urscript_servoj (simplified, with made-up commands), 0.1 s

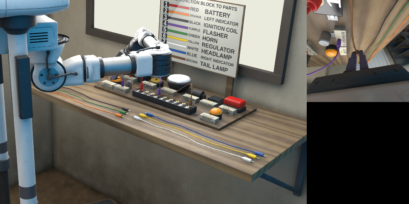R joints 16 92 -91 89 122 -71 117, 653 366 92, -36 43 -83, -76 -66 -1, 10. Torso joints 628. Base. Camera -218 -1372 727, 49 80 -36, 86 -51 5
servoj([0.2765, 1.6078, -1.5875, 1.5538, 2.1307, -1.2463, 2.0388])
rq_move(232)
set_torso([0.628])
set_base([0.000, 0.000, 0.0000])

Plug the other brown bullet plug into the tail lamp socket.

servoj([0.2548, 1.7134, -1.5762, 1.4530, 2.1444, -1.4166, 1.9082])
rq_move(255)
